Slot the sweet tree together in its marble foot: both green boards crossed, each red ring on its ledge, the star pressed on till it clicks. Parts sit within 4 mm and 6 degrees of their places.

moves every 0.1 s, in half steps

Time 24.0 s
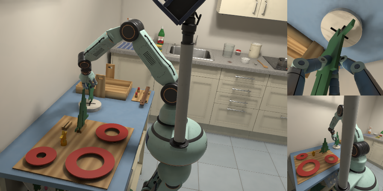C524 R429675649501587550400504495000t500485644i504501646m495501646e493567593

hold
hold
hold
R500500502502498508500
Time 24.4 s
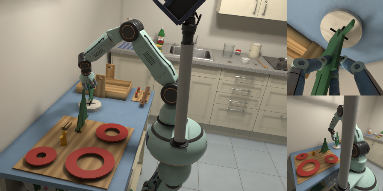C524 R429676649500587550400503494000t500485644i504501646m495501646e492567593

R500500502503494514500
R504498501504492516500
R504498499504492516500
hold
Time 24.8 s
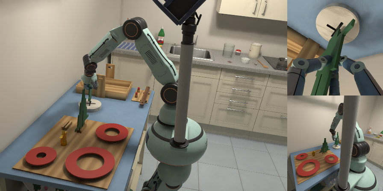C524 R429676649488585552401493490000t500485644i504501646m495501646e496564592

hold
R500500498498500500500
hold
R500498500500500500500
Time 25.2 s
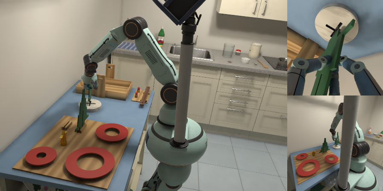C524 R429676649487585551401492489000t500485644i504501646m495501646e497564592

R500502502
R500516500
R500528500
R500532500
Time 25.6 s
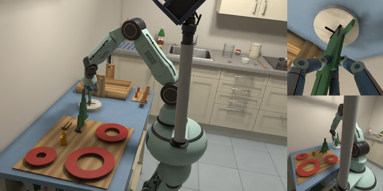C524 R429680649487585551401492489000t500485644i504501646m495501646e495565593

R500530500500500502500
R500530500
R500528500
R500518500
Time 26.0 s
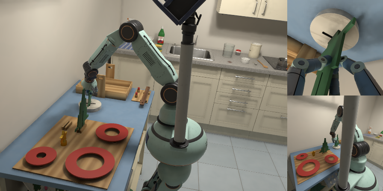C524 R429686649487585552401491489000t500485644i504501646m495501646e492568594

R500506500
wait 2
Rt500521487i469483471m531484472
R500500500t500508496i488493492m512494492
Rt500499500i501500500m499500500
Rt500497500i502501500m498501500
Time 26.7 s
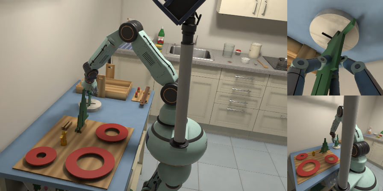C524 R429687649487585552401491489003t500484644i505502647m494502647e492569594

Rt500496500i504502500m496502500
Rt500486501i516510499m486509499
Rt500484502m487509500
Rt500491502
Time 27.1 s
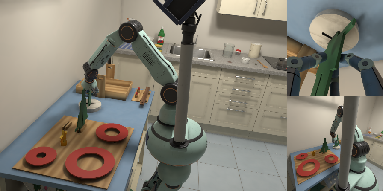C524 R429687649487585552401491489028t500471646i516509646m483508646e492569594

Rt500502501
Rt500507500m498502500
Rt500506500
hold
